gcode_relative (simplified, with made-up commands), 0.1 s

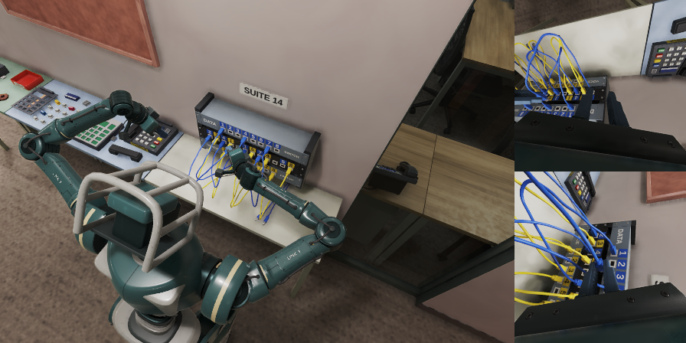R 495 36 1053, 59 72 -36, 13 35 93, 12. L 416 273 1113, 40 -18 -90, 40 92 -1, 26. Base. Camera -128 -345 1929, 54 23 -81, 44 -90 4

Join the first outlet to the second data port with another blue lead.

T1 G91 G1 X4.7 Y4.3 Z-1.0 A3.8 B-1.0 C-0.6 S0.0
T2 G91 G1 X-1.1 Y1.3 Z-0.9
